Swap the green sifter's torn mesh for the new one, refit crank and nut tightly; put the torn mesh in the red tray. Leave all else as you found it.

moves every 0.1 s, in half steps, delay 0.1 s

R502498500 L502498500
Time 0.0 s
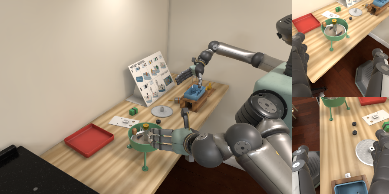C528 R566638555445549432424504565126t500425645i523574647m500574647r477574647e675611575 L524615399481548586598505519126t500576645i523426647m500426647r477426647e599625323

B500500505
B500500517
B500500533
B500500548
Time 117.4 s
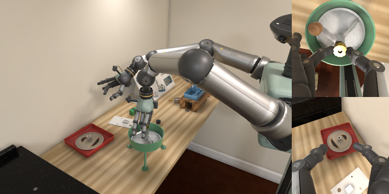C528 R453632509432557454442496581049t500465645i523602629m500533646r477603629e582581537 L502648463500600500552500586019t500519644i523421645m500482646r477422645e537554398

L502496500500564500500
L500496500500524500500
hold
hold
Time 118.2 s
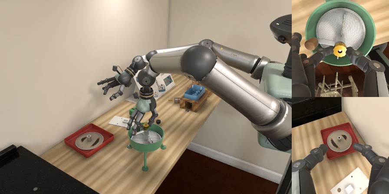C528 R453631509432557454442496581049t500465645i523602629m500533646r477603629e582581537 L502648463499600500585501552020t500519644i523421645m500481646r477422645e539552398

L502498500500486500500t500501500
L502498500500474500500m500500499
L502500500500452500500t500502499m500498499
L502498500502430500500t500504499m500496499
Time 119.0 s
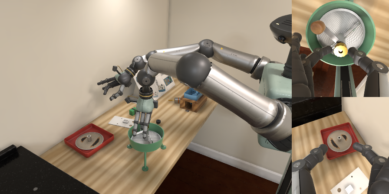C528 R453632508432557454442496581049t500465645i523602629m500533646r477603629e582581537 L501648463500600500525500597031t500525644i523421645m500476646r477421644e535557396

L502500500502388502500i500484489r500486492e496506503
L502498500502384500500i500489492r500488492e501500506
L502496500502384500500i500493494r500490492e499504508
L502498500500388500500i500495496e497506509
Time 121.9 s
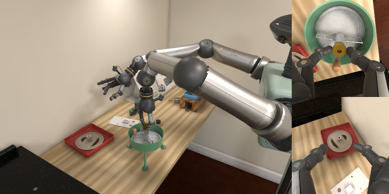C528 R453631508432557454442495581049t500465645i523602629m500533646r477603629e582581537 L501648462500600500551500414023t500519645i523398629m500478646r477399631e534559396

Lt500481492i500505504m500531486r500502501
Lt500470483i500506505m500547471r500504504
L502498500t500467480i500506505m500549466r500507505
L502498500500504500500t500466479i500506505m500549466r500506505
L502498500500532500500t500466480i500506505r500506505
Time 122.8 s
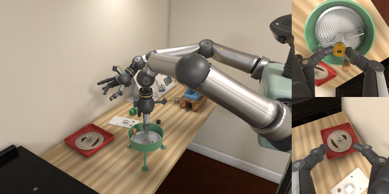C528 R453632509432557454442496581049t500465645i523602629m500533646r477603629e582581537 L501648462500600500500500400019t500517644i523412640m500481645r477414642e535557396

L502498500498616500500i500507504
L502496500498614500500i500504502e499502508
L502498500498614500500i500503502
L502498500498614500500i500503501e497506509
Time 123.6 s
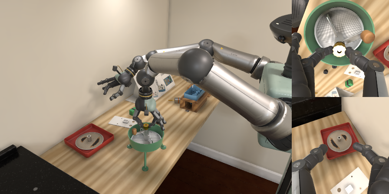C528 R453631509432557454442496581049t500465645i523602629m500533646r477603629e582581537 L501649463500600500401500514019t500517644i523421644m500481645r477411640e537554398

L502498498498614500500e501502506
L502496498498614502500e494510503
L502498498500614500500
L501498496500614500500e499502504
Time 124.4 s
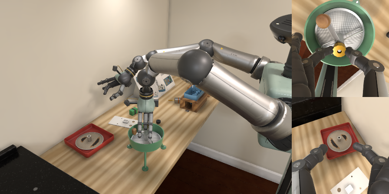C528 R453632509432557454442496581049t500465645i523602629m500533646r477603629e582581537 L502649463500600500511500599019t500517644i523422645m500481645r477411640e537555397

L499496496500526502500
L499498496500526502500
L499498496500528500500
L499496496500528500500e499504506
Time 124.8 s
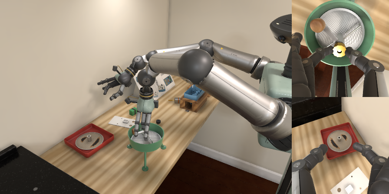C528 R453631509432557454442496581049t500465645i523602629m500533646r477603629e582581537 L502649463500600500532500595019t500517644i523422645m500481645r477411640e537554397

L499496496500528500500e494510503
L499498496500528500500
L499498496500526502500
L499496496500520502500
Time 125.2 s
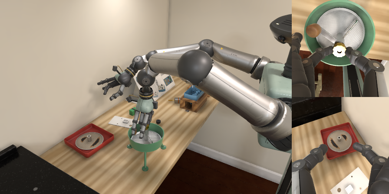C528 R453631509432557454442496581049t500465645i523602629m500533646r477603629e582581537 L502649463500600500551500586019t500517644i523422645m500481645r477411640e537555398

L497496496500512500500
L498498498500510500500
L500498498500510502500
L500496498500510502500
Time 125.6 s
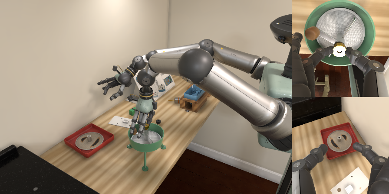C528 R453631509432557454442496581049t500465645i523602629m500533646r477603629e582581537 L502649463500600500559500581019t500517644i523422645m500481645r477411640e537554398

L498496498500510500500
L498498498500510500500
L500498498502510500500
L499496496502510502500
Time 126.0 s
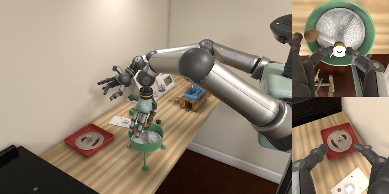C528 R453631509432557454442496581049t500465645i523602629m500533646r477603629e582581537 L502649463500600500564500577019t500517644i523422645m500481645r477411640e537554398

L500496498500510502500
L500498498500510500500e495508507
L498496498500510500500e492510503
L502498500500496500500e501500506
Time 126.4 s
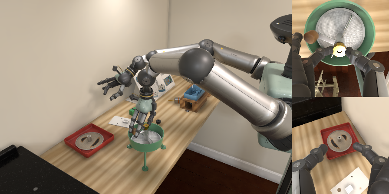C528 R453631509432557454442496581049t500465645i523602629m500533646r477603629e582581537 L502649463500600500569500572019t500518644i523422645m500481645r477411640e537554398

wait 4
Lt500482492m500528487
Lt500501500m500501500
Lm500500501
Lm500499500
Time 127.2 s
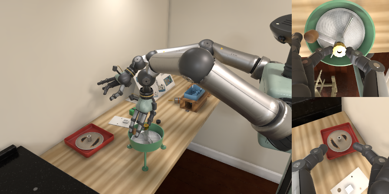C528 R453631509432557454442496581049t500465645i523602629m500533646r477603629e582581537 L502648463500600500567500574023t500519644i523422645m500479646r477411640e538553398

Lt500500499
Lm500500499
Lt500505500i500498499m500497500r500499499
Lt500509501i500487493m500494500r500493495
Lt500510501i500486492m500494500r500491493
Lt500506501i500486492m500497500r500492494
Li500487491
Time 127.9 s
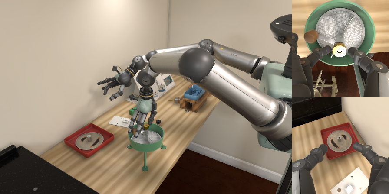C528 R453632509432557454442496581049t500465645i523602629m500533646r477603629e582581537 L502649463500600500567500574037t500527644i523411640m500473646r477407637e538553398

Li500489492r500496497
L504490499r500490492
L504472499i500496496
L506452497i500497497r500494494
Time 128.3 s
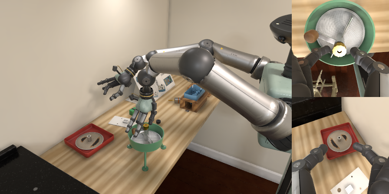C528 R453632509432557454442496581049t500465645i523602629m500533646r477603629e582581537 L502648463500600500567500574039t500529645i523401632m500473646r477404635e538553398

L511434494i500496497
L522424486i500497498r500497497
L533420478i500497497
L538424473r500496496
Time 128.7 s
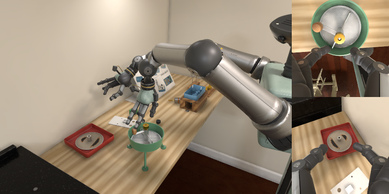C528 R453632509432557454442496581049t500465645i523602629m500533646r477603629e582581537 L504635462500600500567500574039t500529645i523398630m500473646r477401632e542547396

L537434476r500496496
L530450483i500497497
L520466489
L513480494
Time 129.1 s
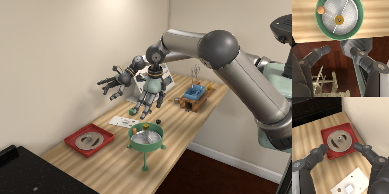C528 R453631508432557454442495581049t500465645i523602629m500533646r477603629e582581537 L511621457499600500567500574039t500529645i523400632m500473646r477401632e549540389

hold
hold
hold
hold
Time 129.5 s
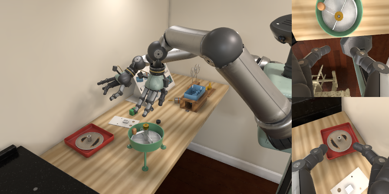C528 R453632509432557454442496581049t500465645i523602629m500533646r477603629e582581537 L512619456500600500567500574039t500529645i523400632m500473646r477401632e550538388

hold
hold
hold
hold
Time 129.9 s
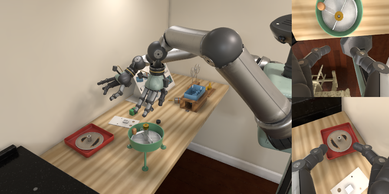C528 R453632509432557454442496581049t500465645i523602629m500533646r477603629e582581537 L512619456500600500567500574039t500529645i523400632m500473646r477401632e550538388

hold
hold
hold
hold
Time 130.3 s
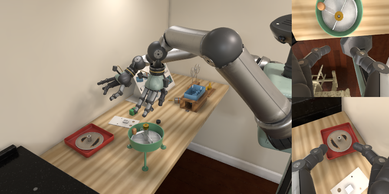C528 R453632509432557454442496581049t500465645i523602629m500533646r477603629e582581537 L512619456500600500567500574039t500529645i523400632m500473646r477401632e550538388

done
